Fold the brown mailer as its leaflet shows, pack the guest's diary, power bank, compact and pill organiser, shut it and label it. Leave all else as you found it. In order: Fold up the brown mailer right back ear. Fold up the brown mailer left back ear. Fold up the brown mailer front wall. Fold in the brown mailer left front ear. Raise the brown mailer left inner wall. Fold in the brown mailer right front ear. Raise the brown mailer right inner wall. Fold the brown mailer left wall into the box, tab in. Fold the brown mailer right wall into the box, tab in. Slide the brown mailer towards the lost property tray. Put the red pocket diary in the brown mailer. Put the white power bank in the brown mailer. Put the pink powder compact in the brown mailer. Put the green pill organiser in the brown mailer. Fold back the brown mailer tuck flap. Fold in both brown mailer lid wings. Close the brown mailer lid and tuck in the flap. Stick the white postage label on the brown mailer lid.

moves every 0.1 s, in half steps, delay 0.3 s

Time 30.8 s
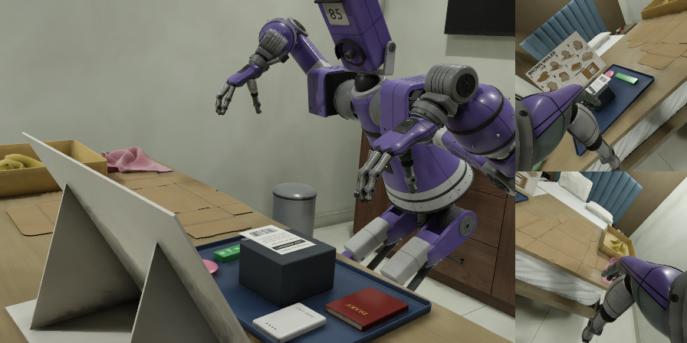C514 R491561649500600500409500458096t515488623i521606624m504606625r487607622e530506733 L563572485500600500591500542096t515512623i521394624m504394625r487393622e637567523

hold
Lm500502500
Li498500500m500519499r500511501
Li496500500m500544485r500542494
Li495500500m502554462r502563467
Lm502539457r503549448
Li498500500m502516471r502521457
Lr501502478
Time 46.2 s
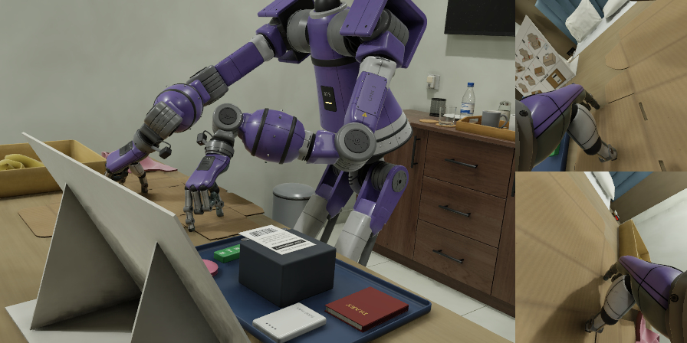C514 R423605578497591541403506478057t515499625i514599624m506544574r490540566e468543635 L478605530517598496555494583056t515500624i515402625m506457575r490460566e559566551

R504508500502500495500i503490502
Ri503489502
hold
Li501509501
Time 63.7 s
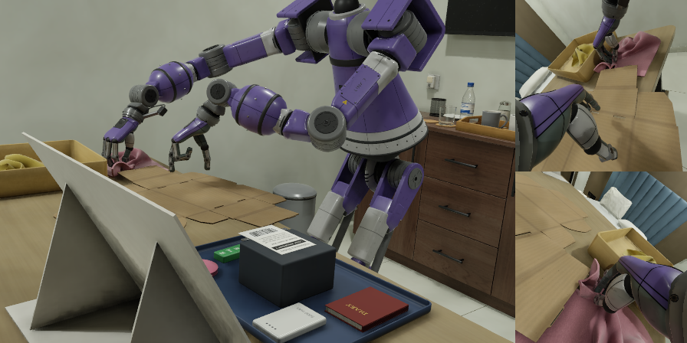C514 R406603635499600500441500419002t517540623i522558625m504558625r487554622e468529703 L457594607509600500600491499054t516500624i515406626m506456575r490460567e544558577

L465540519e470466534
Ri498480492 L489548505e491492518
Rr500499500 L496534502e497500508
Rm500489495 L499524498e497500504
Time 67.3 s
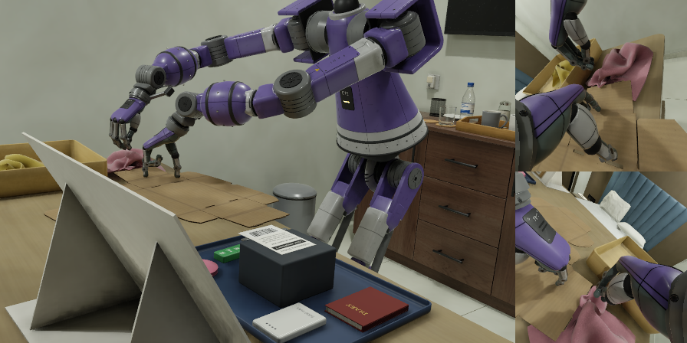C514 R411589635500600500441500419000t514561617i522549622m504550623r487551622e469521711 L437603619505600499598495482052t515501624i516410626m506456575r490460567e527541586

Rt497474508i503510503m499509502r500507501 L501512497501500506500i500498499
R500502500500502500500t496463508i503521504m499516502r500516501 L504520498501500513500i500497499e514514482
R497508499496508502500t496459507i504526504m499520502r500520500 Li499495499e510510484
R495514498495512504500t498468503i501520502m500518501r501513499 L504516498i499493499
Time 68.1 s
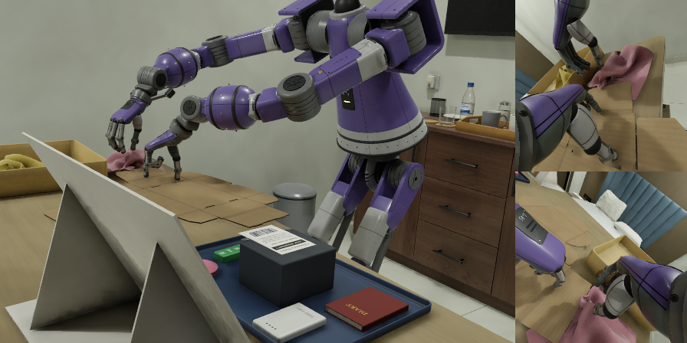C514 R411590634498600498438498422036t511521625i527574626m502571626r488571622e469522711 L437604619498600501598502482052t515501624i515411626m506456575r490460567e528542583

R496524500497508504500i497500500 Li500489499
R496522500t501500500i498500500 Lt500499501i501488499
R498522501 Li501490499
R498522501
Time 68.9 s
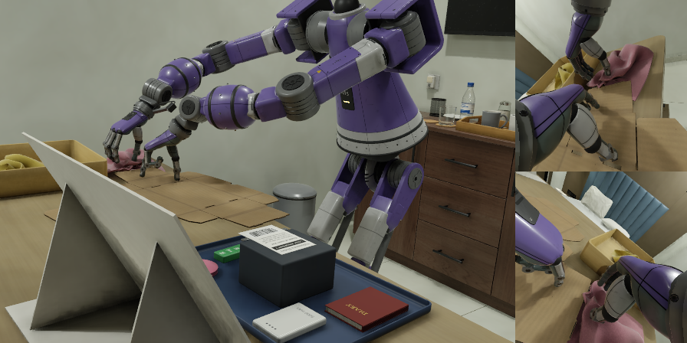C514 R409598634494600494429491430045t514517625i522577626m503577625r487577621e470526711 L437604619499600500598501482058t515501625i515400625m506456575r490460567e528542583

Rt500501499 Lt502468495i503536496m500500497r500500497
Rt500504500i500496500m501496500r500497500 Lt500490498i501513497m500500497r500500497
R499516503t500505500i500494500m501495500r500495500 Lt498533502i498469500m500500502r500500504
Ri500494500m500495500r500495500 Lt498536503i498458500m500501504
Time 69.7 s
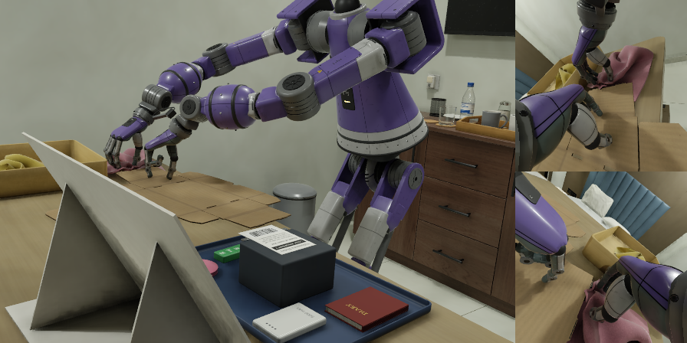C514 R409602634494600494429492430038t515518624i521571626m504572625r487572621e470528709 L437604619499600500598501482036t515486625i515414626m506457572r490460565e528542583

Rt500501500i500494500m500494500r500495500 Lt501507498i500514504
Rt500501500i500493500m500494500r500495500 Lt500501500i500516504
Ri500493499m500494499r500495500 Lt500492502i500515504
Ri500492499m500494499r500495500 Lt500489502i501515503
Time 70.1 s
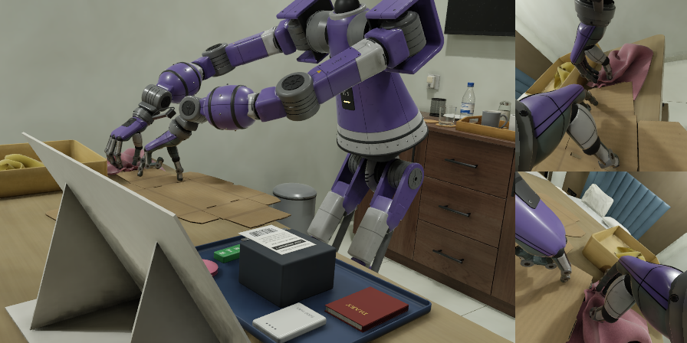C514 R409602634494600494429492430032t515517624i521564626m504565626r487566622e470528709 L437605619500600500598500482071t515510622i515393622m506457574r490460566e528542584

Ri500493500m500495500r500495500 Lt500490502i501515502
Ri500494500m500496500r500495500 Lt500492501i501514501
Ri500492498m500495500r500495500 Lt500493501i501513501
Rm500495500r500494500 Lt500494501
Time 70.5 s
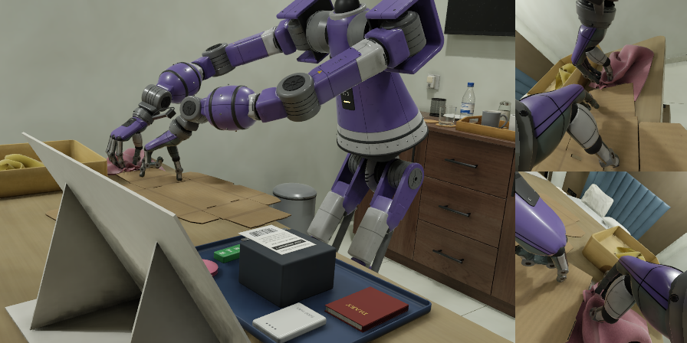C514 R409602634494600494429492430025t515517624i521556626m504558625r487560622e470528709 L437605619498600500598502482063t515507623i514401625m506456574r490460566e528542583

Rm500495500r500494500 Lt500495501
Rm500495500r500494500 Lt500495501
Rt500515498i499495498m500497498r500495500
Rt502532492i498485493m501493495 Li502508502
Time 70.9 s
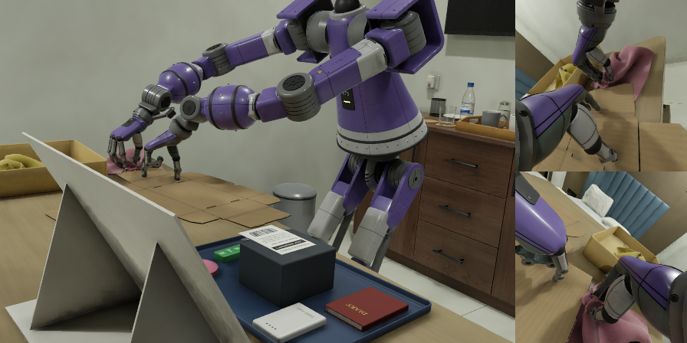C514 R409602634494600494429492430019t515517624i521549625m504552626r487554622e470528709 L437604619498600501598502482055t515502624i514407625m506456574r490460566e528542583

Rt504547483i497477488m501489493 Lt500495500
Rt505543481i497476486m501489494 Li502507501
Rt505541481m500487494 Lt500497500
Rt505541480i496476486m500486493 Li502505500
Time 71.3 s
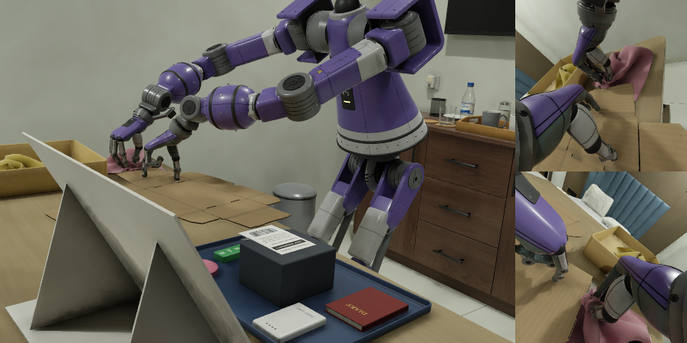C514 R409602634494600494429492430008t515524623i521547624m504548624r487548622e470528709 L437604619498600500598502482054t515501625i514408626m506456574r490460566e528542583

R500512500t505542480m501486493 Lt500498501
Rt505543479 Lt499499501i501505501
Li501504501
Rt505543479 Lt499500500
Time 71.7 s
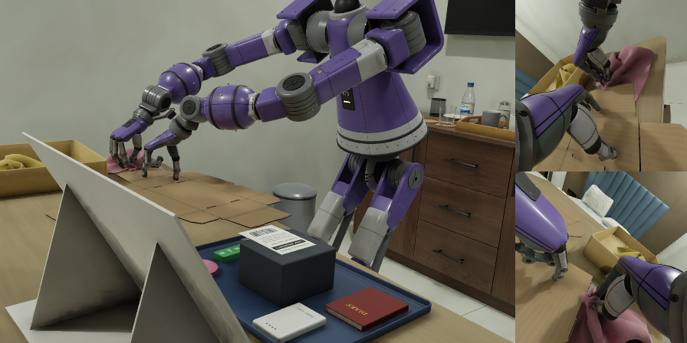C514 R409602634493600494429491430003t516529623i521547624m505547625r487547622e470529709 L437604619498600500598502483051t515499624i515408626m506456574r490460566e528542583

Lt500501499i501503500
hold
Lt500502499i501502500
hold
Lt500502500i501502501
Lt500503500i501501501
hold
R500510500 Li501500500
R502508504
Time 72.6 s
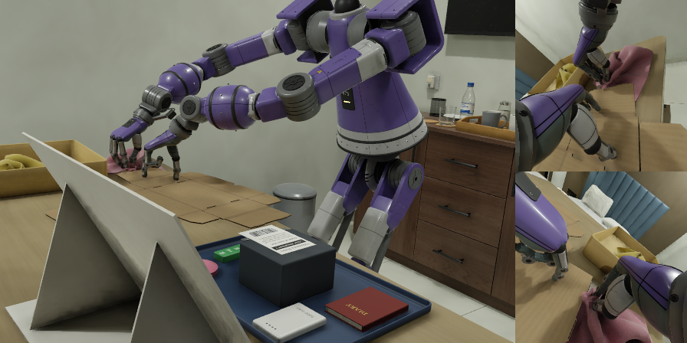C514 R409602634493600494429491430003t516529623i521547625m504547626r487547622e470529709 L437604619498600500598502483052t515499624i515408626m506456574r490460566e528542583

R503504507
R503502512 Li501499500
R505502515
R505502520 Li501498500
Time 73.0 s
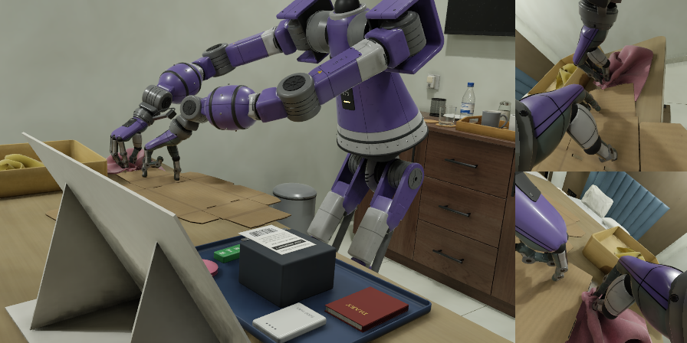C514 R409602635493600494429491430003t516530623i521548625m504547626r487547622e470529710 L437604619498600501598502482054t515501624i515408626m506456574r490460566e528542583

R504502522
R504504522 Li501497500
R503504521
R500504520
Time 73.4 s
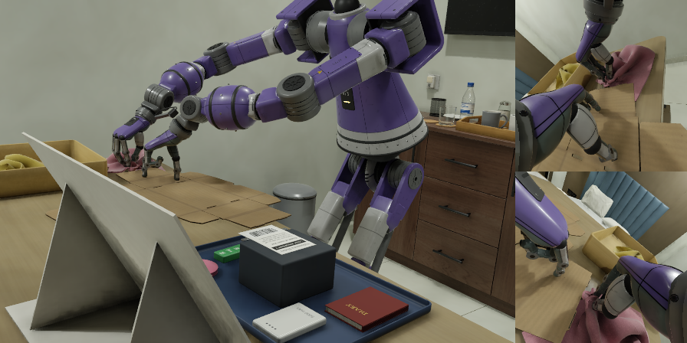C514 R410602638493600494429491430003t516530623i521548625m504547626r487547622e471528712 L437604619498600501598502482054t515501624i515408626m506456574r490460566e528542583

R499504521 Lt499501501i501497500
Li501496499
hold
hold
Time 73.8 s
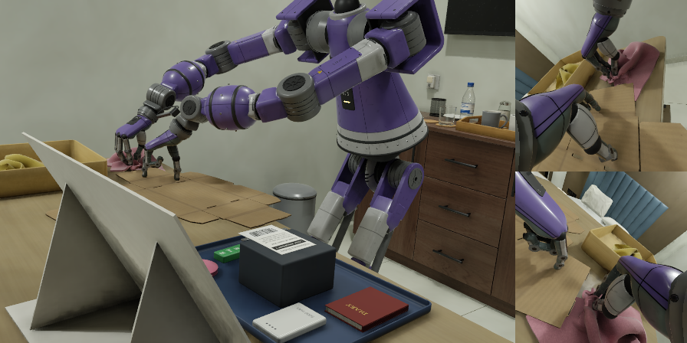C514 R410602642493600494429491430002t516530623i521548625m504548626r487547622e472526716 L437604619498600501598502482054t515501624i515407626m506456574r490460566e528542583

Lt499501499i500495500
hold
hold
Lt500501499i501496499
hold
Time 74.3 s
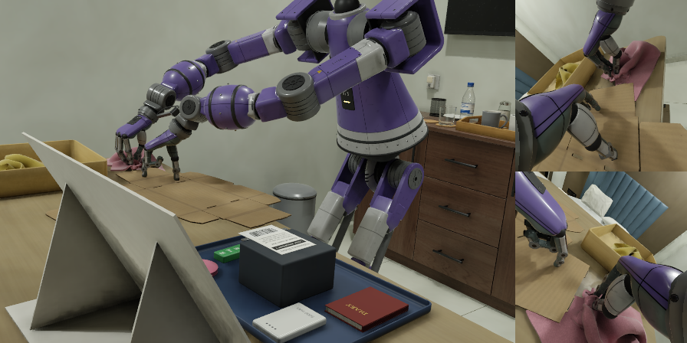C514 R410602643493600494429491430002t516530623i521548625m504548626r487547622e473526716 L437604619499600500598501483054t515500625i515407625m506456574r490460566e528542583

Lt500501499
Li501496499
R495502498 L502512499
R481496491 L502510499
R467494482 L502506499e497494499
R462496476 Lt500500501e497492499
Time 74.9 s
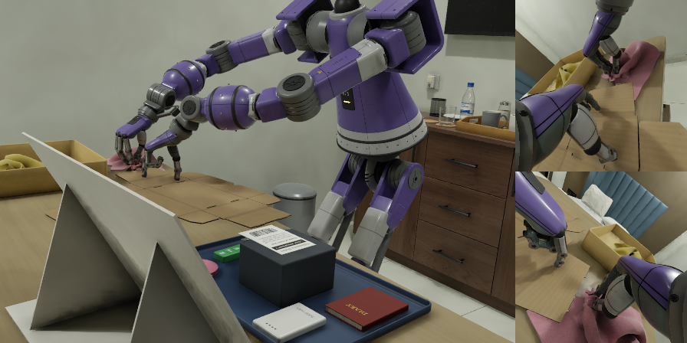C514 R411602643493600494429491430002t516530623i521548625m504548626r487547622e473526716 L437604619498600500598502482055t515501624i515406625m506456574r490460566e528542583

R463500478
R469510481
R477514489t505541481i496476487m502487492r500501500 Li500499500
R488512493t502529489i498490494m501497496r500507500
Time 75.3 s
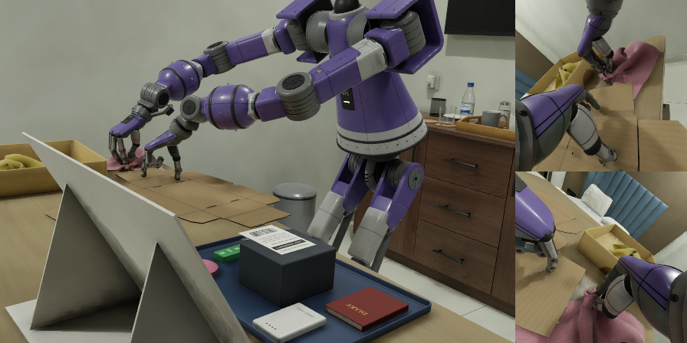C514 R405601640494600494429491430002t516530623i521547625m504548626r487547622e470527712 L437604619499600500598501482056t515502624i515404625m506456574r490460566e528542582

Rt500506499i500510501m500512499r500514501 Li500500501
Rt499493501i500520500m501516500r499519500
Rt500490501i501518499m500516499r501515500
Rt499488501i501514499m500513500r501509499 Li500501500
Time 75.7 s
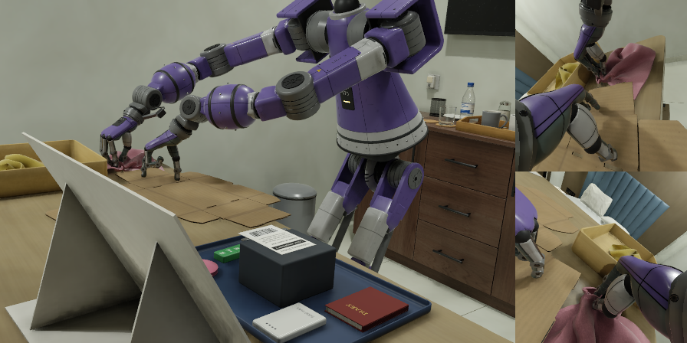C514 R401603637494600494429491430003t516531624i521549625m503549626r487549622e469529706 L437604619499600500598501482056t515501624i515404625m506456574r490460566e528541582

Rt500492500i500504500m500506500
Rm500501500
Rm500499500
Rt500503500r500498500
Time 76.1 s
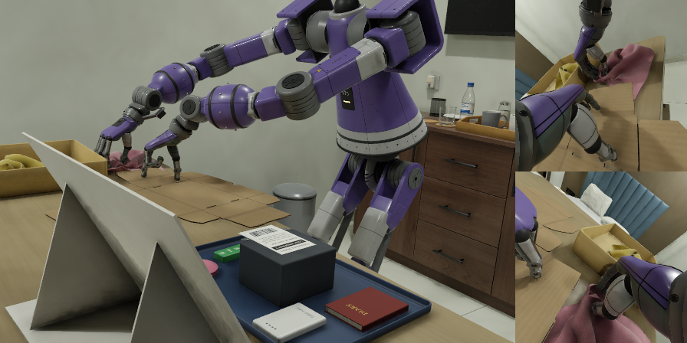C514 R401603637493600494429491430029t515525624i521570625m504568625r488568622e469529706 L437604619499600500598501482056t515501624i515404626m506456574r490460566e528541582

R501494502t501513498i500496499m500498499r500496500e497488504 L504498498t500505500i500496500
R502466504t501521496i500492498m500496499 L505468497499498498500t500506500i500495500e496478473
R504438503t502522494i500490497m500495498 L518444492500494500500t500504500e502472448
R509424500t499491502i500503501m500502501r500504500 L554450479499486503500
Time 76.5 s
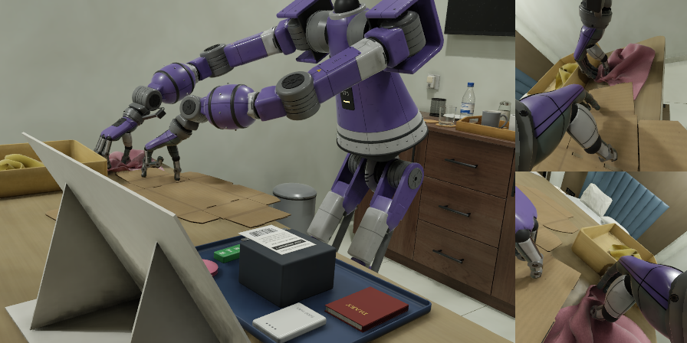C514 R401603637493600494429491430033t515521624i521570625m504569625r488569622e469529706 L437604619499600500598501482056t515501624i515405625m506456574r490460566e528541582

R516428486502502499500 L589476467500476504500t500499500i500501500
R526456452508508498500i500507502 L604496463499472507500
R535480420514516498500 L606504462499470507500
R540496397517518499500 L608506461499470507500
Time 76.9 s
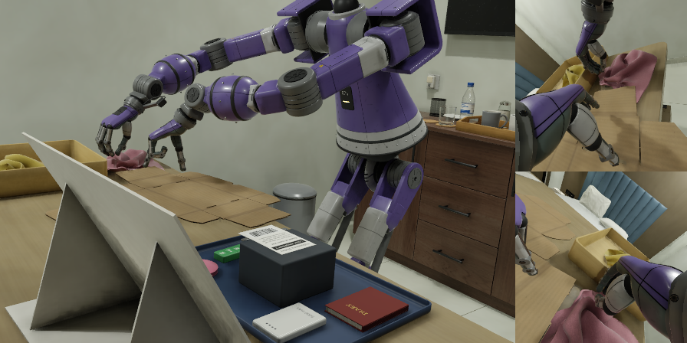C514 R401592638493600494429491430009t516540621i521562623m504566624r488567622e469523710 L442596617498600500599502487064t515507625i515399625m506456574r490460566e530538572

R543504394517518499500 L606506462499470507500
R544508391515518500500e483514393 L608506463499470507500
R543508394515520500500e488510384 L608506463498470505500
R543508394517520499500e497510376 L608506461498470505500
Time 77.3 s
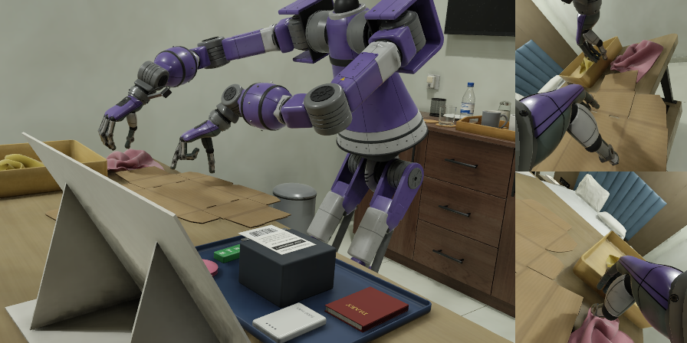C514 R408586624494600503423497437030t515524624i521569625m504569625r488570622e466523702 L463596609492600498599508508062t515506624i515400625m506456574r490460566e546547558

R542510401517518499500e509510377 L598506465498472505500
R536506412513514500500e516504387 L588504470498474505500
R525506440509510500500e515500418 L562504478498482505500
R513504467e510500456 L534504488499490503500
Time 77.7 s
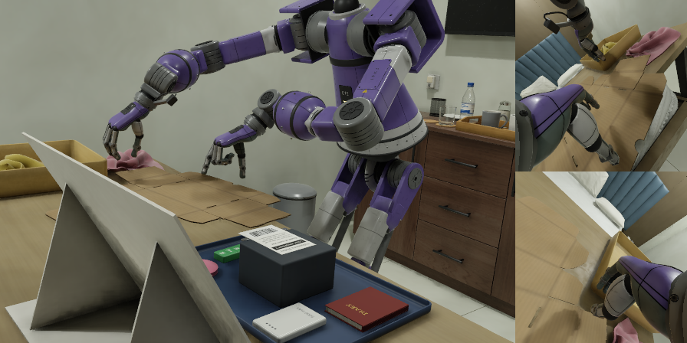C514 R417588603497599515415505448030t515524624i521569625m504569625r488570622e464526679 L485596601488599495595513528062t515506624i515400625m506456574r490460566e562553550

R505502491503502501500e504502485
hold
hold
hold
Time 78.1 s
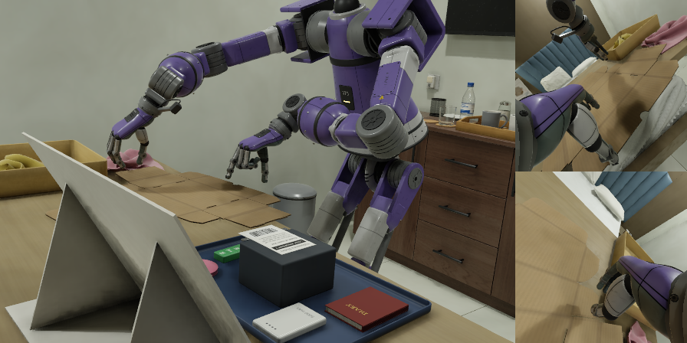C514 R423589589498598522411509456030t515524624i521569625m504569625r488570622e466526661 L499597596484599493590517541062t515506624i515400625m506456574r490460566e573556548

Rt500495501i499507502m500494497r500498499
Rt500483502i498520502m501482483r501484490
Rt500472500i496529499m502475464r501474473
Rt500471497i495527496m502482461r502475456
Rt501480497m501494473r501489460
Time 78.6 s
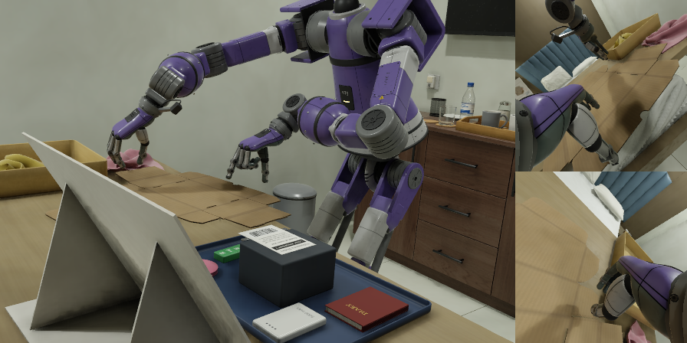C514 R423589589498597523411508456032t515523625i521571626m504568624r488570621e467526661 L499597596485599493590517541062t515506624i515400625m506456574r490460566e573556548

Rm500499488r501498475
Rm500500495r501499493
Rm500501496r500500497
Rm500501497r500500498
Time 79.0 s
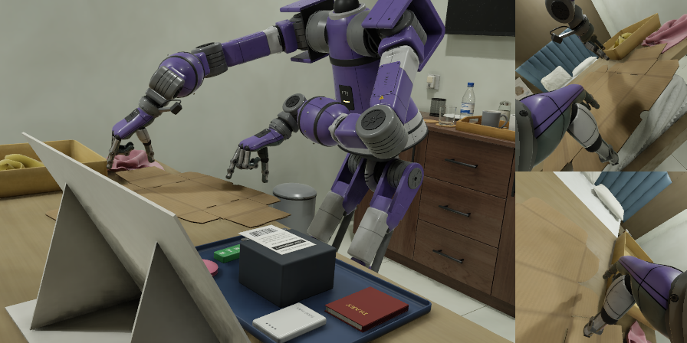C514 R423589589498597523411508456068t515491624i515604624m506543581r490540576e467526661 L499597596485599493590517541062t515506624i515400625m506456574r490460566e573556548

hold
hold
hold
hold
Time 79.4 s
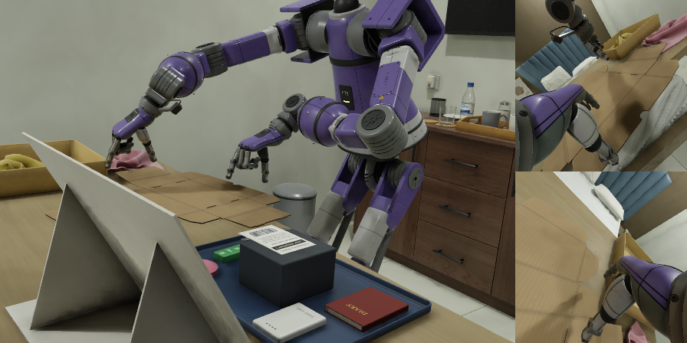C514 R423589589498597523411508456072t516488623i515605623m506544575r490540567e467526661 L499597596485599493590517541062t515506624i515400625m506456574r490460566e573556548

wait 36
R500504500t499504501i500498501
R497528499t499509501i500489502
R499552498499500498500
R500564500t500506500
R500556500t500506501i500496501 L502502499
R502544499t500514501i500487501m500500497r500500498 L504518498
R504528498t500501500i500500499m500499500r500501500 L505536497
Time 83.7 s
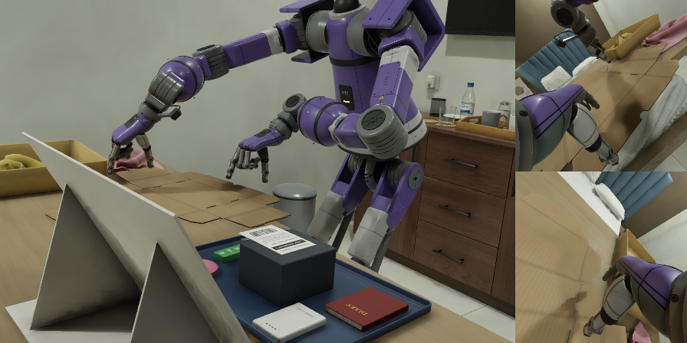C514 R423594589499597522411509456059t515496624i515596625m506544575r490540566e468529660 L499597596485599493590517541062t515506624i515400625m506456574r490460566e573556548

R505518497i500505499m500500501r500500501 L498538492
R507512497r500500501 L494528487
R514508493 L493516490
R522506490 L500506496500502500500
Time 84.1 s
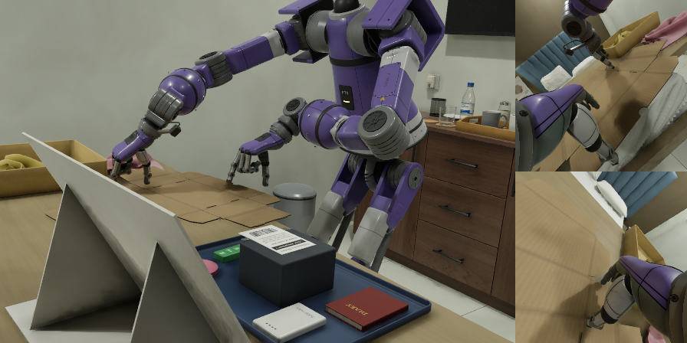C514 R423603589499597522411509456045t515505625i515587626m506544573r490540565e470533658 L499601596485599493590517541062t515506624i515400625m506456574r490460566e575557548

R529506491501504497500 L508500489500506500500
R532504498502508499500 L518498478500510500500
R537504503502512499500i503497501e499502503 L528498469500512500500
R537504505501514497500i503495501e499502503 L536498468501514502500
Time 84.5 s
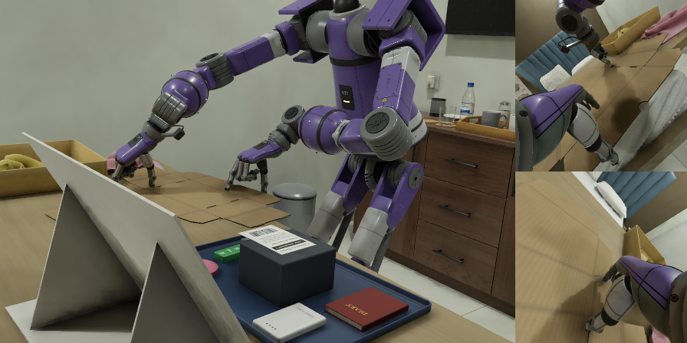C514 R426604588498598522411508456055t515500624i513596625m506544575r490540566e471534657 L498605594485599493590517541062t515506624i515400625m506456574r490460566e576557548

R540504506501516497500i502494501e503504501 L539500464500516500500
R540504506501516497500i502493501 L537500465500516500500
R537504505501514497500i501493501 L532500470500514500500
R531504505501512497500 L526500475500510500500
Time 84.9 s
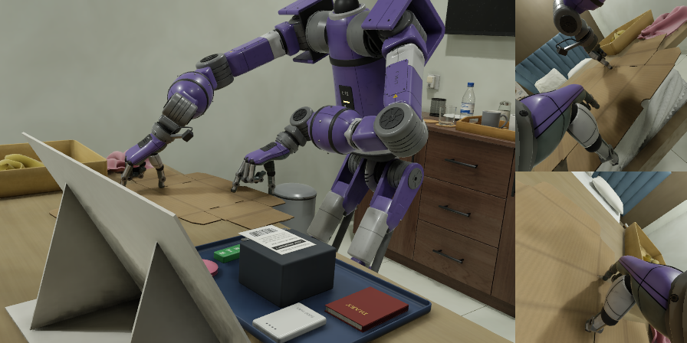C514 R432604587499598522407508463056t515500624i515598625m506544575r490540566e471535658 L504604589484599494593517533063t515506624i515400625m506456574r490460566e584553542

R520504504i501493501 L515500484500506500500
hold
hold
hold
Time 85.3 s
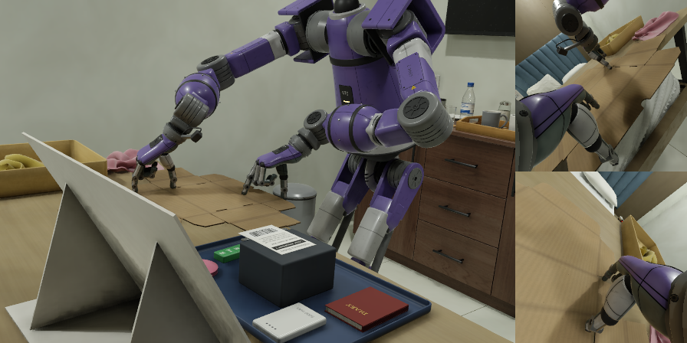C514 R439604588501598521404507472055t515500624i516596625m506544575r490540566e472536658 L511604583483598495596517524063t515506624i515400625m506456574r490460566e594546537

Ri500494502 Lt501499500
R503500501t500503500i500495501 L500496500
R500478500t501506497i500498500 L504476503e496488491
R496454500499496498500t500510492i500501500 L501456506
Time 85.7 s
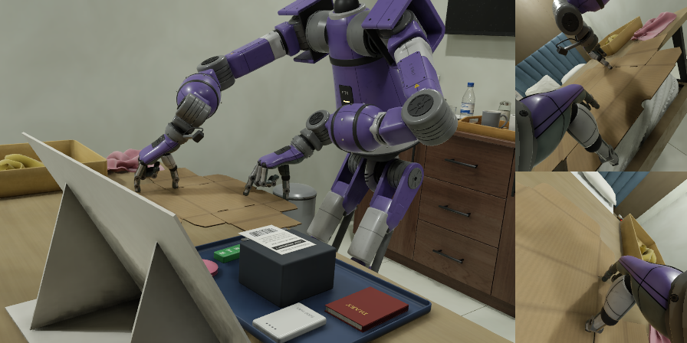C514 R440604588502598521404508473055t515500624i516595625m506544575r490540566e472536658 L511604582483599496596517523063t515506624i515400625m506456574r490460566e595545536

R490456502496484500500t501513483 L475456512501500497500
R491480509491472500500 L445474515502498495500
R490496511487466501500t500506495i500495500m500500499 L417494517503496492500
R490502511485466500500t499508504i501479500m500500497r500500498 L406506517502496490500
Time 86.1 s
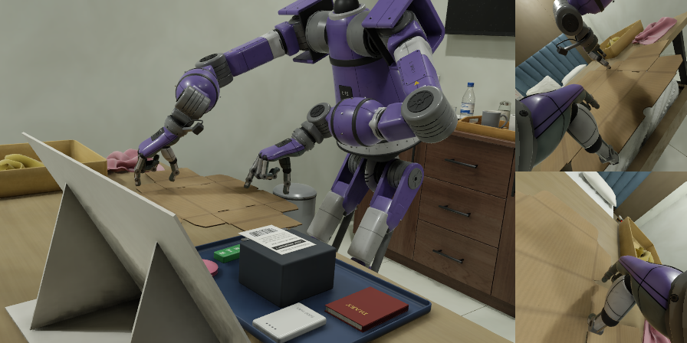C514 R440598588502598521405508471045t516509619i515594626m506544575r490540566e470535659 L511599583483598496596517523062t515506624i515400625m506456574r490460566e594543535

R492504511485466500500t500502498i500498500m500499500r500499500e488494559 L416508515501496493500e414506525
R493502512486464502500t500499496i499499493m500500501r500500501e490490558 L436506510502498495500e436500519
R493500512484464503500i500498484r500500501 L465504505501498497500
R493504512486466502500t500499498i501491483
